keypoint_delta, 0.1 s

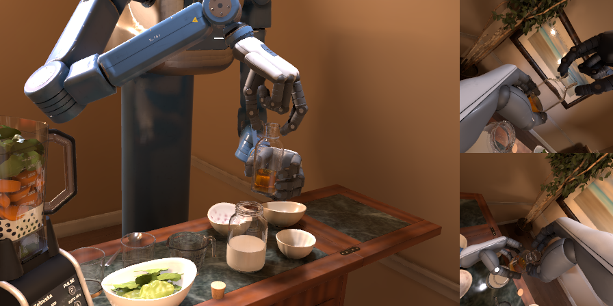R 109 263 1111, 0 100 -1, 94 0 -34, 46, tips 21 33 176, 34 100 178, 9 101 178, -14 57 92, -30 55 84. L 107 381 1102, -39 0 -92, -92 0 39, 51, tips 22 -28 176, 29 -101 178, 5 -101 178, -18 -101 173, -33 -68 147. Camera 1551, 2 29 96, 100 -6 0

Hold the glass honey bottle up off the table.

R498481490500501500501501501t499499500i500500500m500500500r500500502l500500501 L500499500513500495487501506t503462490i500521495m501512497r501505499l500500500
